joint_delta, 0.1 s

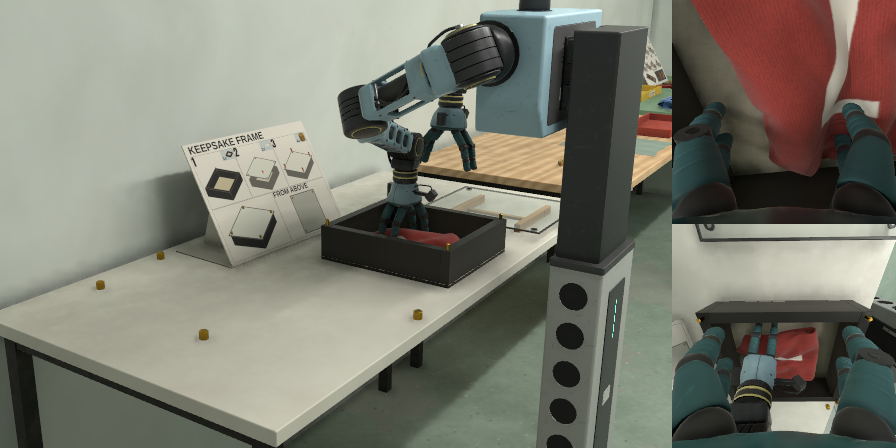R joints 80 65 -98 138 76 -77 -106, 321 -173 1001, 0 9 -100, -100 0 0, 112, tips 19 -66 131, 19 66 131, -19 66 131, -19 -66 131. L joints 65 1 -107 77 68 -69 -14, 371 -62 833, 0 1 -100, 14 99 1, 112, tips 19 66 131, 19 -66 131, -19 -65 131, -19 66 131. Torso joints 811. Base. Camera -575 1591 1446, 54 -79 -30, -82 -57 0

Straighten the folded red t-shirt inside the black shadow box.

Rt500501500i500500500m500500499r500500500 L500497501498500499501500t500500499i500500500m500500500r500500500 B500500500
